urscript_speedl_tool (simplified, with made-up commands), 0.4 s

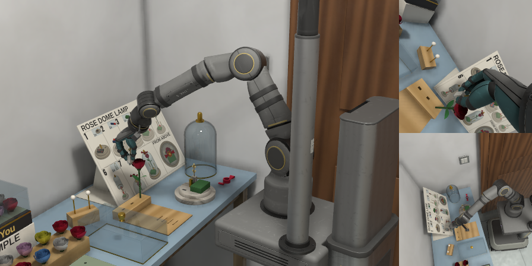R -230 675 1599, 13 98 16, -88 4 47, 7, tips 13 29 104, 19 49 105, 4 47 105. Base. Camera 867, -1 35 94, 100 2 0

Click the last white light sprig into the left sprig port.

speedl(in_tool([-0.058, -0.042, -0.005, -0.60, 0.10, -0.31]), a=5)
rq_move(255)
set_thumb([0.000, 0.000, 0.000])
set_index([0.000, 0.000, 0.000])
set_middle([0.000, 0.000, 0.000])
set_base([0.000, 0.000, 0.000])
